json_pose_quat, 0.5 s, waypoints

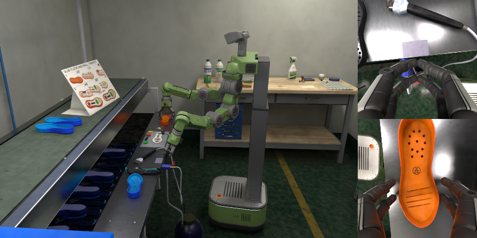R 629 -97 22, -3 22 -97, 99 13 0, 87, tips 18 -50 146, 18 53 146, -18 53 146, -18 -53 146. L 419 616 46, 37 0 -93, 1 -100 0, 0, tips 18 6 146, 18 -7 146, -18 -6 146, -18 6 146. Base. Camera -47 2258 869, 22 -92 -33, -97 -23 -1
{"right": {"position": [0.629, -0.097, 0.022], "rotation": [0.085, -0.654, -0.748, -0.074], "gripper": 0.087, "thumb": [0.018, -0.050, 0.146], "index": [0.018, 0.053, 0.146], "middle": [-0.018, 0.053, 0.146], "ring": [-0.018, -0.053, 0.146]}, "left": {"position": [0.419, 0.616, 0.046], "rotation": [0.001, 0.982, 0.005, 0.190], "gripper": 0.000, "thumb": [0.018, 0.006, 0.146], "index": [0.018, -0.007, 0.146], "middle": [-0.018, -0.006, 0.146], "ring": [-0.018, 0.006, 0.146]}, "base": [0.000, 0.000, 0.000]}

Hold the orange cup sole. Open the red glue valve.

{"right": {"gripper": 0.074, "thumb": [0.018, -0.048, 0.146], "index": [0.018, 0.039, 0.146], "middle": [-0.018, 0.040, 0.146], "ring": [-0.018, -0.041, 0.146]}, "left": {"position": [0.411, 0.614, 0.003], "rotation": [0.003, 0.981, -0.008, 0.192], "thumb": [0.018, 0.003, 0.145], "index": [0.018, -0.003, 0.144], "middle": [-0.018, -0.003, 0.144], "ring": [-0.018, 0.003, 0.144]}}
